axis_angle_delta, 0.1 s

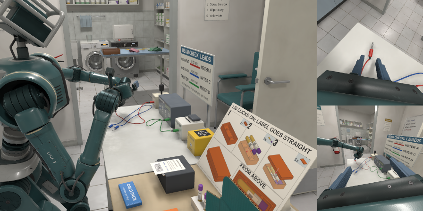R 370 -91 337, 38 92 -7, 89 -34 31, 110. L 420 520 54, -21 54 -81, 93 37 0, 33. Base. Camera 221 -1064 611, 27 90 -33, 96 -29 -1

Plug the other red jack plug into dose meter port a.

left position: 0.0 0.1 -0.1; rotation: -0.24 0.18 -0.95 0.1; gripper: 2.6
base: 0.0 0.0 0.0
